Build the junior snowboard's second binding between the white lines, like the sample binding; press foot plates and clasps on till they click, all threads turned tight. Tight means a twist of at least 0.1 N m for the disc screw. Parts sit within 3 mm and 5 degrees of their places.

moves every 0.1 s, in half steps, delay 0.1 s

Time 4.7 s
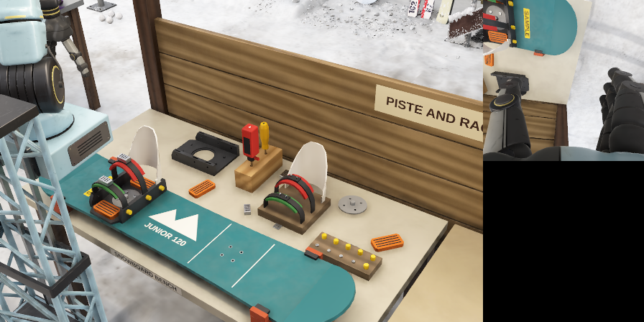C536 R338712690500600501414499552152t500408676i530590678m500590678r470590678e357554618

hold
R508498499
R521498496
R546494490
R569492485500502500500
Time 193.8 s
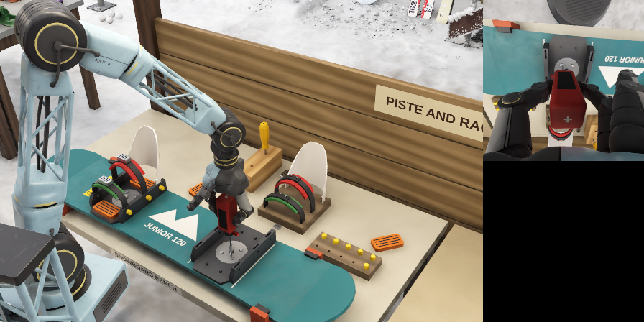C536 R476758542496600502421496561034t500472674i530606672m500530677r470595676e404609504

R498518499
hold
hold
hold
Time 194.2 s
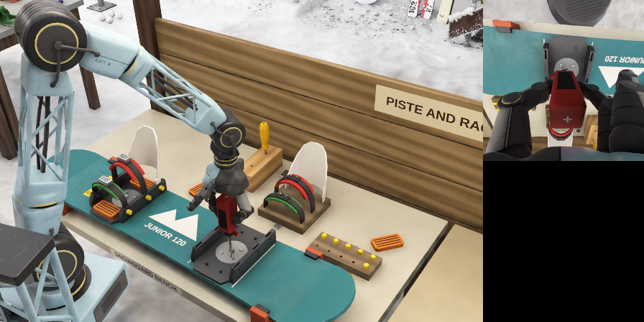C536 R476758542496600502421496561034t500472674i530606672m500530677r470595676e404609504

hold
R497520500
hold
hold
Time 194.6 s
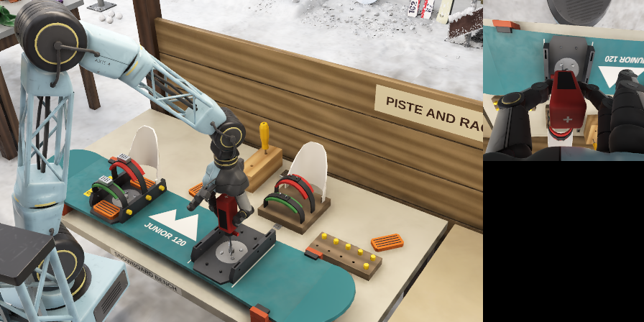C536 R476758542496600502421496561034t500472674i530606672m500530677r470595676e404609504

hold
hold
R498516499
R498512499
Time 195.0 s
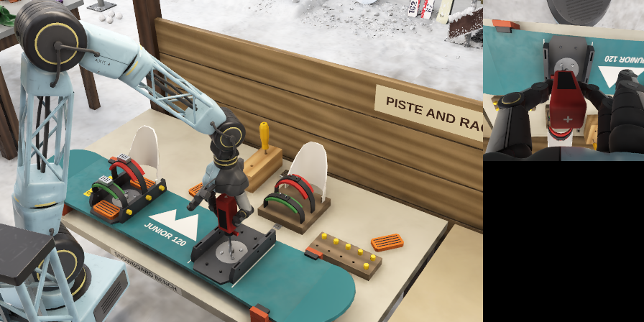C536 R476758542496600502421496561034t500472674i530606672m500530677r470595676e404609504

R498508499
R498502499
hold
R498504496
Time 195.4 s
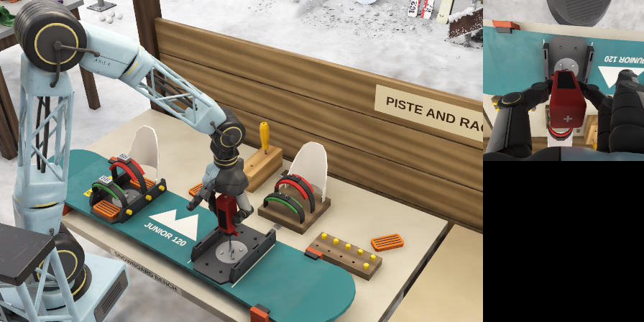C536 R475758542496600502421496561034t500472674i530606672m500530677r470595676e403609503

hold
R500506497
R503506500
R504506501
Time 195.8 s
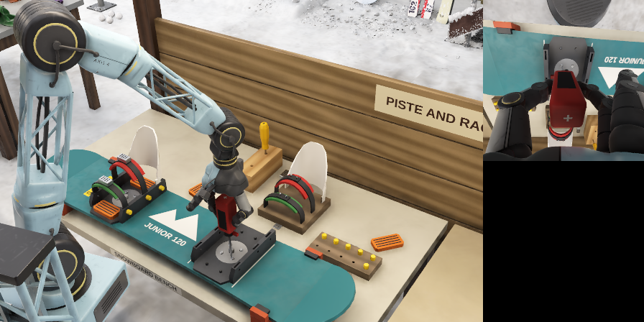C536 R475758541496600502421496561034t500472674i530606672m500530677r470595676e403609503

R503506502
R502506504
hold
R498506503
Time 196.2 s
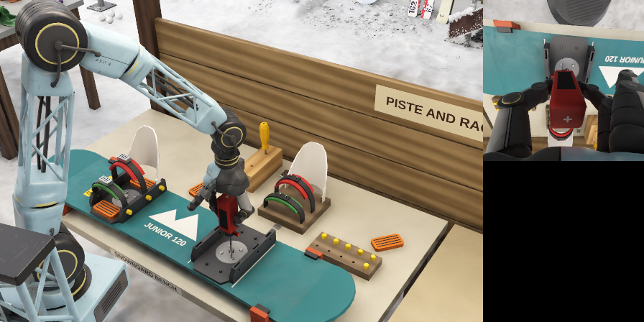C536 R476758542496600502421496561034t500472674i530606672m500530677r470595676e404609504

R496506502
R493506502
R494506501
R494506498
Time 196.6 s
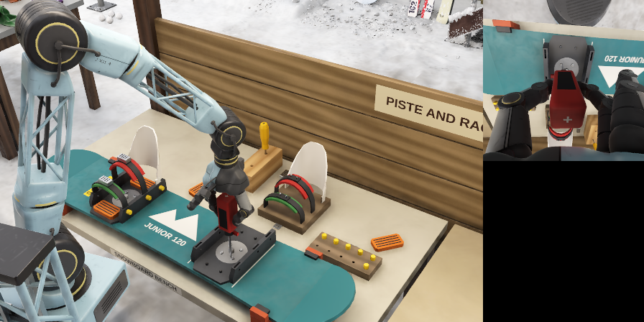C536 R476758542496600502421496561034t500472674i530606672m500530677r470595676e404609504

R496506495
hold
R501506496
hold
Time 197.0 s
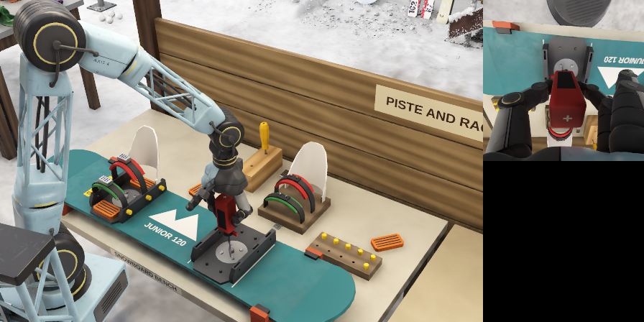C536 R475758542496600502421496561034t500472674i530606672m500530677r470595676e403609503

R503506500
R502508501
R502510501
R500512500
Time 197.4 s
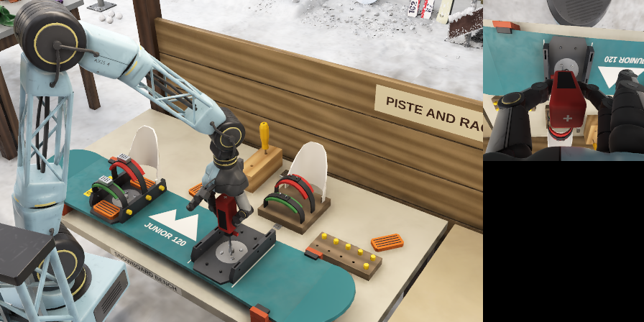C536 R475758541496600502421496561034t500472674i530606672m500530677r470595676e403609503

hold
hold
hold
R500514500
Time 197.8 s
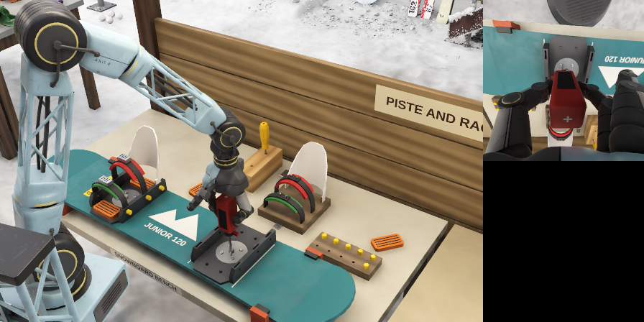C536 R476758542496600502421496561034t500472674i530606672m500530677r470595676e403609504

hold
hold
hold
hold
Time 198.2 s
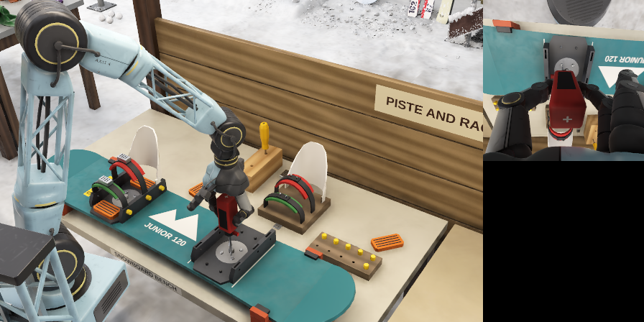C536 R476758542496600502421496561034t500472674i530606672m500530677r470595676e404609504

R497516500
hold
hold
R498516499
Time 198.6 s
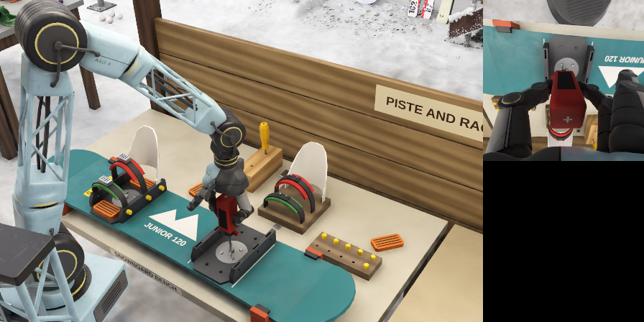C536 R476758542496600502421496561034t500472674i530606672m500530677r470595676e404609504

hold
hold
R498518499
hold
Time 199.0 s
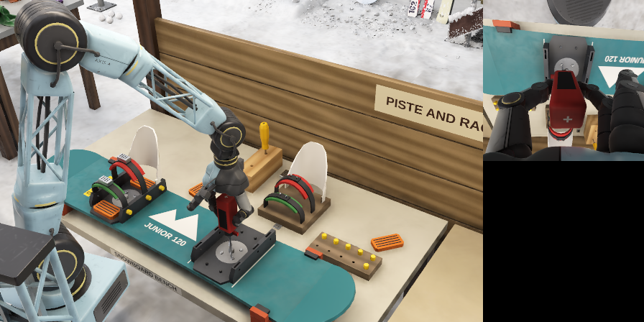C536 R476758542496600502421496561034t500472674i530606672m500530677r470595676e404609504

hold
hold
hold
R498520499
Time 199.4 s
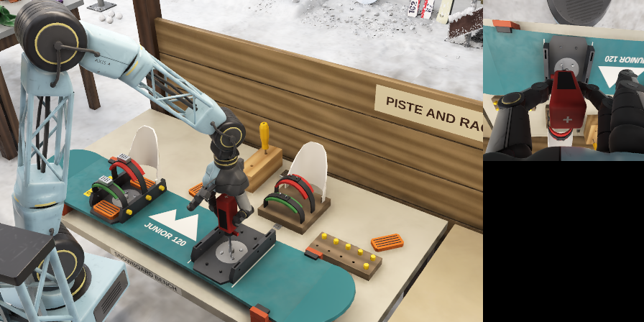C536 R476758542496600502421496561034t500472674i530606672m500530677r470595676e404609504

hold
hold
hold
hold
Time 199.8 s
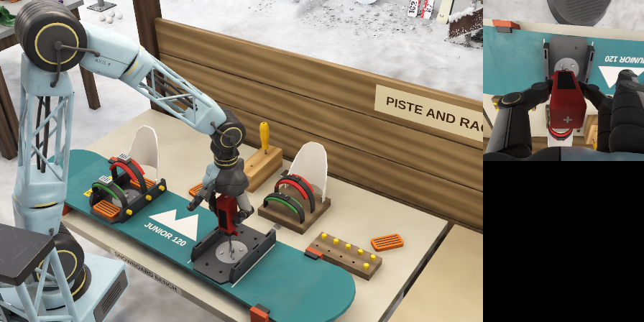C536 R476758542496600502421496561034t500472674i530606672m500530677r470595676e404609504

R498518499
R498514499
R497508500
R498502499
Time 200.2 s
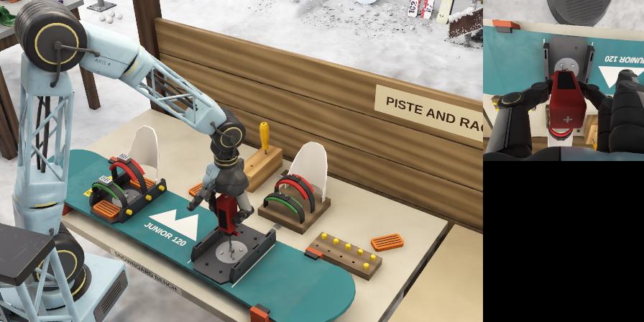C536 R476758542496600502421496561034t500472674i530606672m500530677r470595676e404609504

R500492500
R500482500
R500478500
R498482499
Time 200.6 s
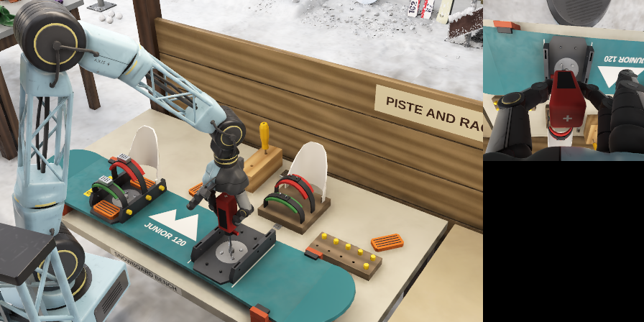C536 R476756542496600502421496561034t500472674i530606672m500530677r470595676e402609503

hold
hold
R500502500
hold
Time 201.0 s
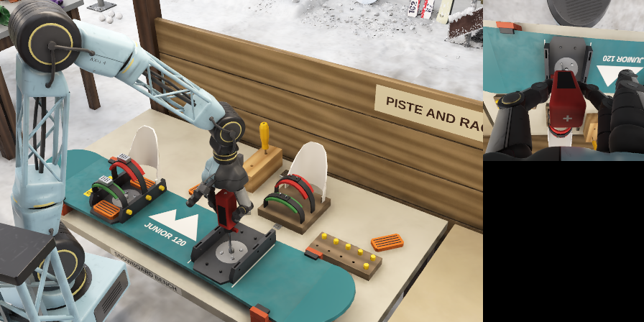C536 R475754542496600502421496561034t500472674i530606672m500530677r470595676e401608502

R500502500
hold
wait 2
R500502500
R502506501500502500500
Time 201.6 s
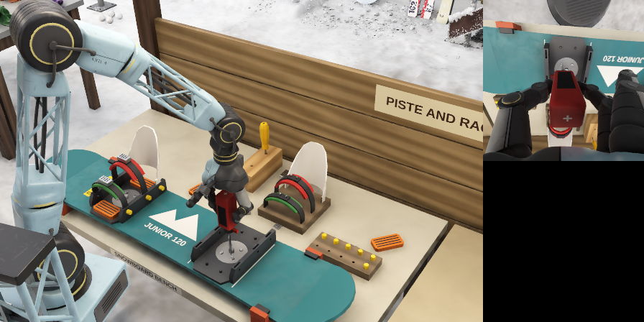C536 R475755542496600502421496561034t500472674i530606672m500530677r470595676e402608502

R502512501
R502514501
R500514500
R500512500
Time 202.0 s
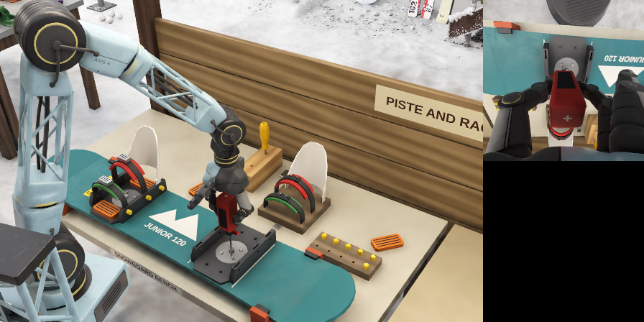C536 R476757542496600502421496561034t500472674i530606672m500530677r470595676e403609503

R500510500
R500512500500502500500
hold
hold
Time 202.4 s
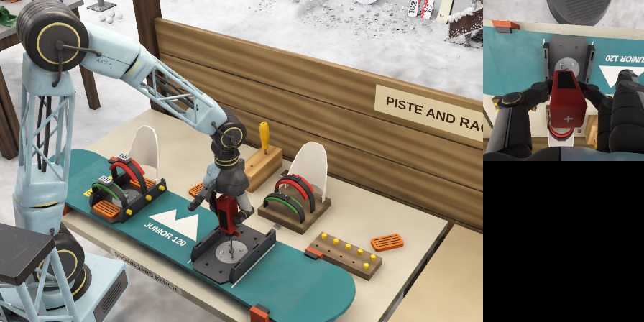C536 R476758542496600502421496562034t500472674i530606672m500530677r470595676e404609504

R498508499500500500500
hold
hold
hold
R500510500
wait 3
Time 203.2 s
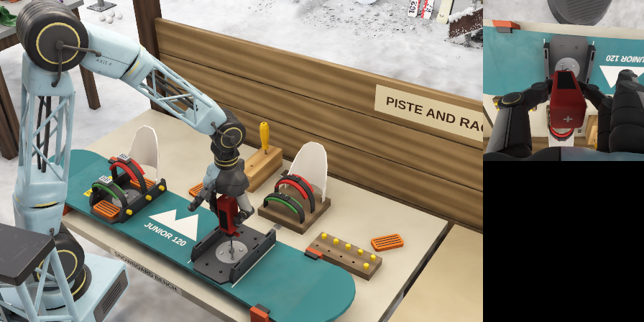C536 R476759542497600502421496561034t500472674i530606672m500530677r470595676e404609504

R497510500
hold
R497512500
hold
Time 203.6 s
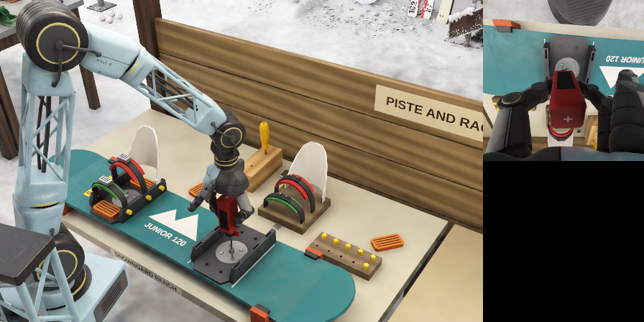C536 R476759542497600502420497561034t500472674i530606672m500530677r470595676e404609504

hold
hold
hold
R500514500
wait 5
R498512499
R498510499
R498504499500502500500
R499498502500500500500
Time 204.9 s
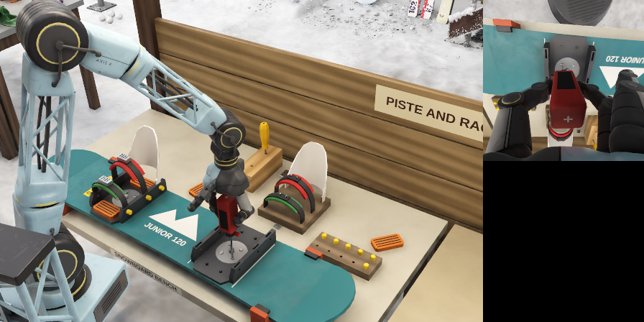C536 R476759542497600502420497560034t500472674i530606672m500530677r470595676e404609504

R501486506500498500500
R502472514500498500500
R506458535500498500500
R510454556500498500500
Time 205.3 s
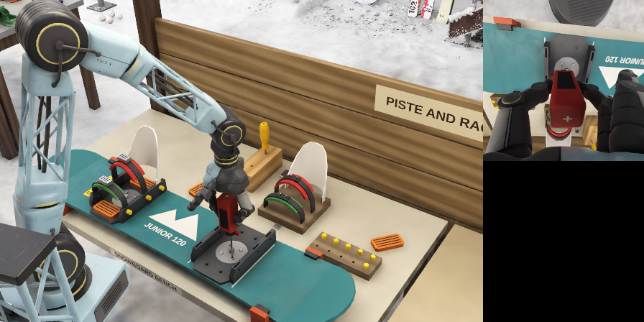C536 R476757543497600501419497559034t500472674i530606672m500529677r470595676e403609504

R516462583
R520468604
R521474620
R523480627
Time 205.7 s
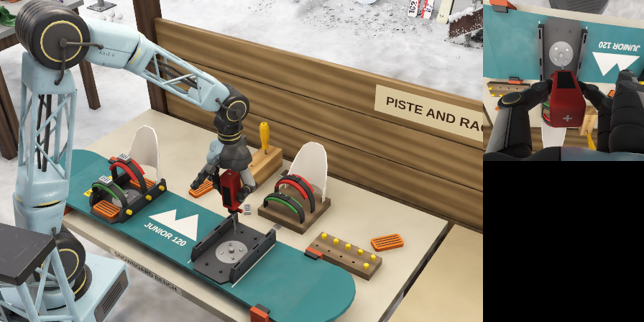C536 R479749558497600501419497558034t500472674i530606672m500529677r470595676e404610508

R522488631
R522492631503502500500e535532573
R522500628
R524504630
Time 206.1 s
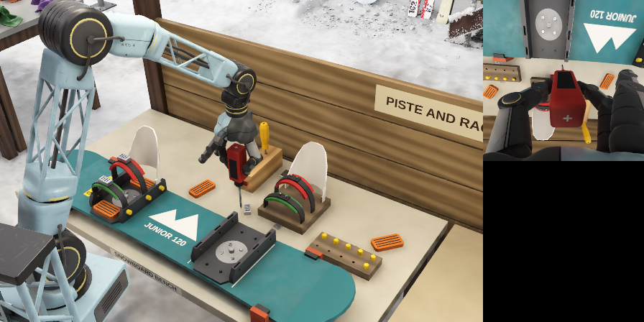C536 R483746585496600501419496559034t500472674i530606672m500529677r470595676e411615521

R524508630
R524508630501502498500
R524508630
R524508630
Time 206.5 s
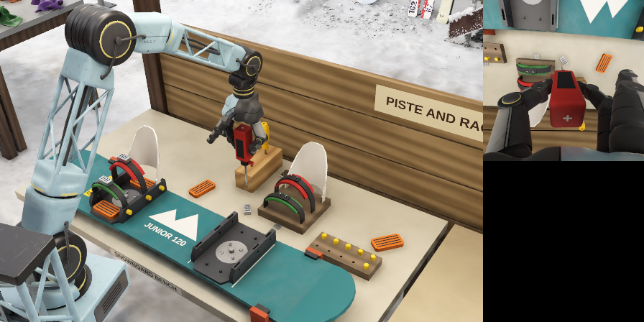C536 R487747608496600501419496559034t500472674i530606672m500529677r470595676e419625537

R523510621
R520512612
R517512589
R514514567
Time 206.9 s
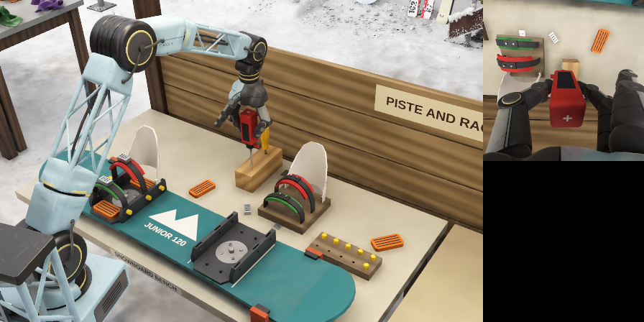C536 R492749636496600501420497560034t500472674i530606672m500529677r470595676e426638553

R508512539
R504510518
R501506506500502500500
R500504500
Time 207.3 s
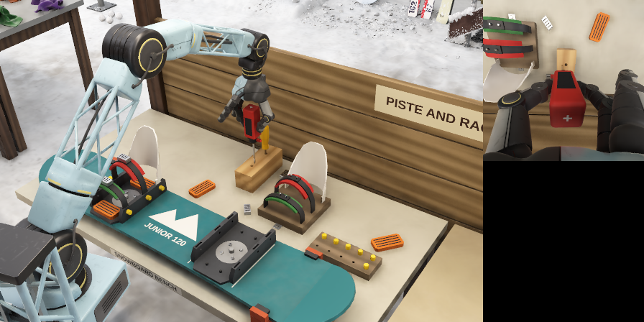C536 R494752647497600501420497559034t500472674i530606672m500529677r470595676e429645560

hold
R501498498503500500500
hold
hold
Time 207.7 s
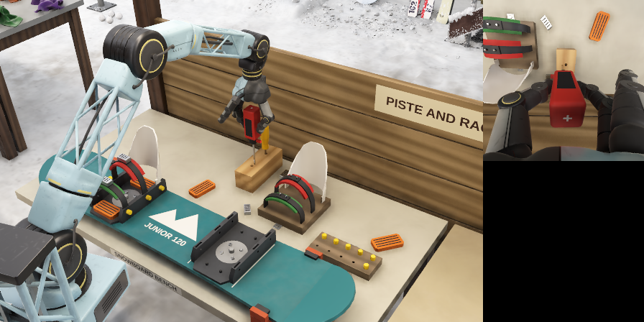C536 R494753647497600501420496560034t500472674i530606672m500529677r470595676e429645560

R495500504
R490504510500498500500
R487508513
R489510511e492508514
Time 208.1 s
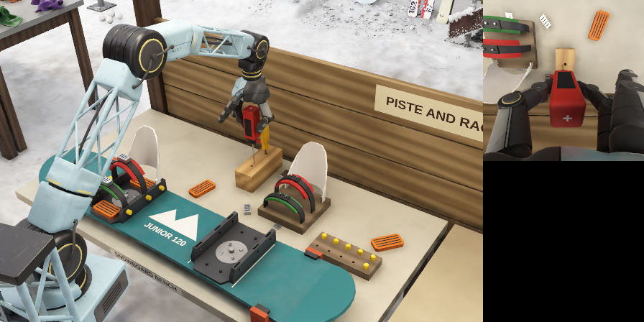C536 R493753647496600502420496560034t500472674i530606672m500529677r470595676e429645560

R492510507
R496510502
R500510500
R501508498
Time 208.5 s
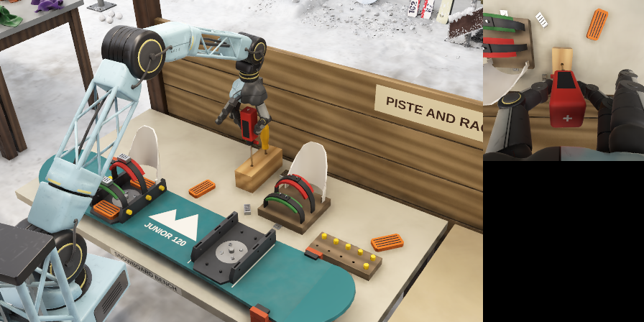C536 R491756649497600502420496559034t500472674i530606672m500529677r470595676e428647562

hold
hold
hold
R500508500
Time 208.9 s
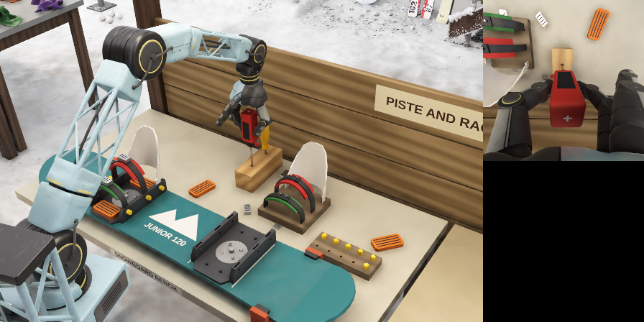C536 R491757649496600502420496560034t500472674i530606672m500529677r470595676e428647562

R500522500
R500540500
R500550500
R498552499
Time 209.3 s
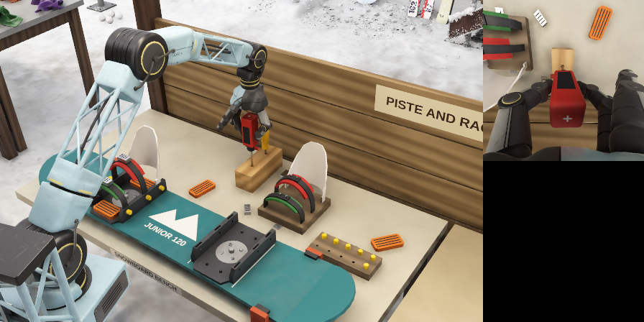C536 R491762649496600502420496560034t500472674i530606672m500529677r470595676e429649563

R498544499
R498528499
R500512500
R500502500
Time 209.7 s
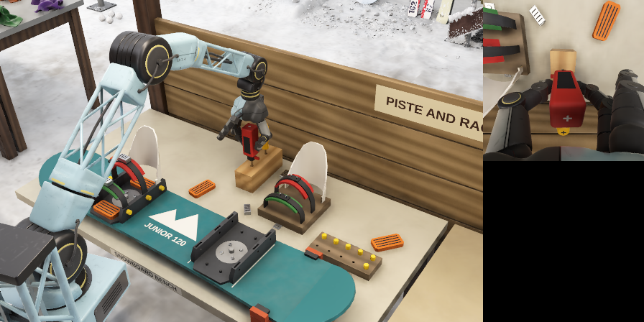C536 R491771649496600502420496560034t500472674i530606672m500529677r470595676e430652565

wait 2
R500500500t500519494i500501499m500469489
Rt500499500i500501500m500499500
Rm500500501
Rm500500499
Rt500500499m500500499
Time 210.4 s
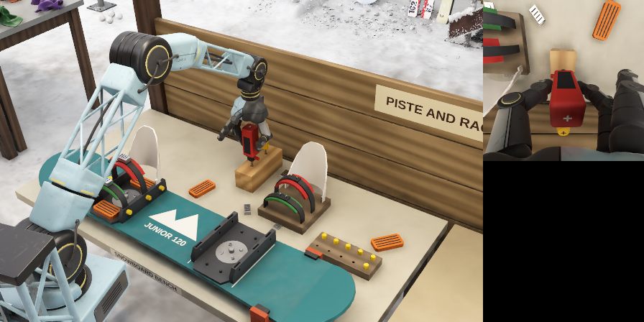C536 R491772649496600502420496560038t500470675i530605672m500531678r470595676e431652566

Rt500499500
Rt500495500i500501500m500503500r500502499
Rt500489501i500509494m500508500r500515492
Rt500486501i500513490m500510500r500522487
Rt500491501i500510493m500506500r500523485
